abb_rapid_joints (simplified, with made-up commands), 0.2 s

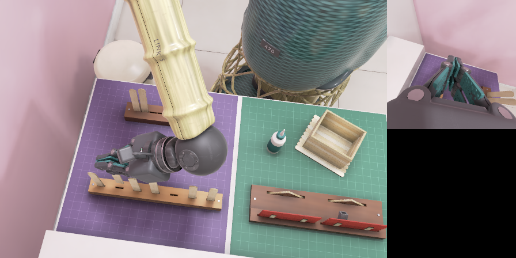R joints 140 6 47 109 -84 -86 -44, 716 -39 181, 45 -63 -63, -81 -58 0, 1. Torso joints 466. Camera 793 230 899, -32 -25 -91, -67 74 3
MoveAbsJ [139.9,5.8,47.5,108.6,-83.7,-85.9,-43.9], v10, fine, tool0;
g_MoveTo 1.1;
Set_torso [466.1];

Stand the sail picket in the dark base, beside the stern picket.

MoveAbsJ [142.5,7.5,48.2,113.9,-82.8,-86.5,-41.5], v200, fine, tool0;
g_MoveTo 0.0;
